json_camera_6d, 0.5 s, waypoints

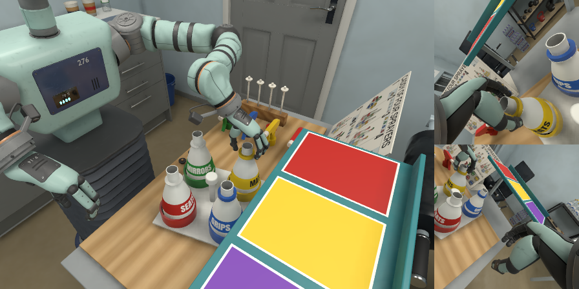R -228 103 427, 2 76 65, 94 21 -27, 38, tips 13 14 105, 20 64 105, 5 65 106. L 74 15 646, 5 70 71, -91 -26 32, 45, tips 13 -10 104, 20 -68 105, 5 -68 105. Base. Camera 607, -2 -76 -66
{"right": {"position": [-0.228, 0.103, 0.427], "rotation": [0.339, -0.618, 0.709, 0.940, 0.210, -0.267], "gripper": 0.038, "thumb": [0.013, 0.014, 0.105], "index": [0.020, 0.064, 0.105], "middle": [0.005, 0.065, 0.106]}, "left": {"position": [0.074, 0.015, 0.646], "rotation": [-0.415, 0.665, -0.621, -0.908, -0.264, 0.325], "gripper": 0.045, "thumb": [0.013, -0.010, 0.104], "index": [0.020, -0.068, 0.105], "middle": [0.005, -0.068, 0.105]}, "base": [0.000, 0.000, 0.000]}

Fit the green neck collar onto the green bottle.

{"right": {"position": [-0.229, 0.103, 0.427], "rotation": [0.329, -0.624, 0.709, 0.944, 0.204, -0.258], "gripper": 0.038, "thumb": [0.013, 0.014, 0.105], "index": [0.020, 0.064, 0.105], "middle": [0.005, 0.065, 0.105]}, "left": {"position": [0.078, -0.008, 0.628], "rotation": [-0.415, 0.664, -0.622, -0.908, -0.264, 0.324], "gripper": 0.047, "thumb": [0.013, -0.009, 0.104], "index": [0.020, -0.069, 0.105], "middle": [0.005, -0.069, 0.105]}, "base": [0.000, 0.000, 0.000]}
